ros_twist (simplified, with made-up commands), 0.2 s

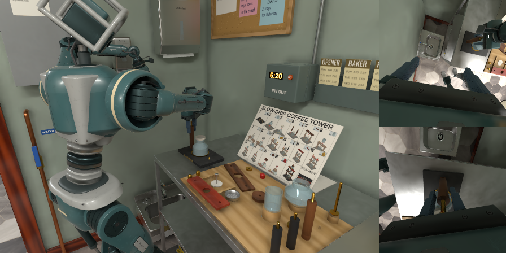R 569 -24 128, 0 0 -100, 100 -7 0, 35. L 511 226 349, 24 -19 -95, -40 -91 8, 110. Base. Camera -385 -722 566, 76 56 -33, 59 -81 -2

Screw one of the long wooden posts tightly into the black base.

right_twist: {linear: {x: 0.000, y: 0.000, z: 0.000}, angular: {x: 0.00, y: 0.00, z: 2.22}}
right_gripper: {position: 0.035}
left_twist: {linear: {x: 0.000, y: 0.000, z: 0.000}, angular: {x: 0.00, y: 0.00, z: 0.00}}
left_gripper: {position: 0.110}
cmd_vel: {linear: {x: 0.000, y: 0.000}, angular: {z: 0.00}}
